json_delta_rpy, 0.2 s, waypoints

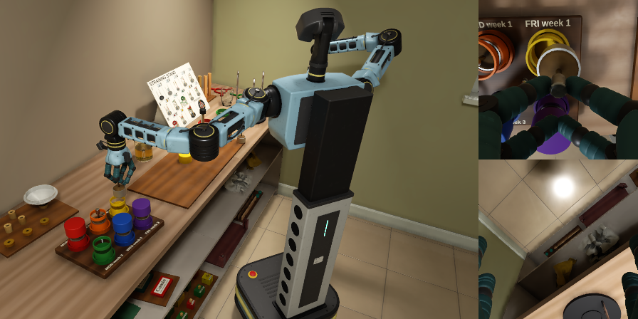R 394 -263 284, 0 0 -100, 0 100 0, 112, tips 19 -66 131, 19 66 131, -19 66 131, -19 -66 131. L 138 704 173, 0 -1 -100, 57 -82 1, 8, tips 19 12 130, 19 -12 130, -19 -5 128, -19 6 128. Base. Camera -990 841 927, 76 -40 -51, -43 -90 6

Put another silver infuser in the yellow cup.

{"right": {"position": {"x": 0.1, "y": -0.2, "z": 0.0}}, "left": {"position": {"x": -9.4, "y": 12.4, "z": -4.0}, "rotation": {"roll": 0.6, "pitch": 0.3, "yaw": 0.0}, "grip": 0.00, "thumb": {"thumb_x": 0.0, "thumb_y": -12.6, "thumb_z": -5.2}, "index": {"index_x": 0.0, "index_y": 20.0, "index_z": -10.0}, "middle": {"middle_x": 0.0, "middle_y": 12.8, "middle_z": -7.0}, "ring": {"ring_x": 0.0, "ring_y": -12.8, "ring_z": -6.9}}, "base": {"forward": 0.0, "left": 0.1, "turn_left": 0.0}}
